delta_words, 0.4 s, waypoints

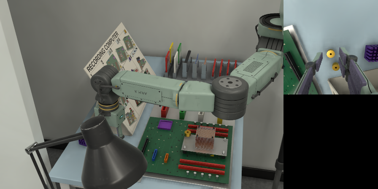R -135 766 904, 0 100 0, -87 0 50, 40. Base. Camera 809, -3 54 84, 100 5 0

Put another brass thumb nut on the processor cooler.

R right 1 down 21 away 1 tipaway 0 B500500500
